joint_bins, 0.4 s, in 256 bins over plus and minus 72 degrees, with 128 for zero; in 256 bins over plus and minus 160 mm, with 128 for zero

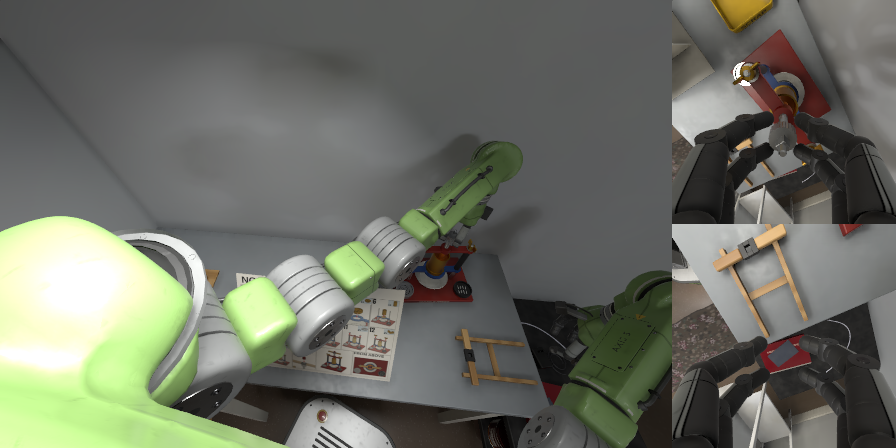R joints 21 -3 66 45 127 139 107, 511 -361 189, 0 0 -100, 100 -2 0, 31, tips 18 -24 147, 18 23 147, -18 23 147, -18 -23 146. L joints -23 57 11 39 50 -134 -116, 646 -47 265, 0 0 -100, 99 -16 0, 19, tips 18 18 146, 18 -18 147, -18 -18 147, -18 18 146. Torso joints 805. Base. Head 28 50. Camera 103 34 847, 56 30 -77, 47 -88 0

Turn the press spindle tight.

128 128 128 128 128 128 128 62 128 128 128 128 128 128 128 128 128 128 128 128 128 124 141 115 125 134 210 35 128 128 128 128 128 128 128 128 128 128 128 128 128 128 128 128 128 128
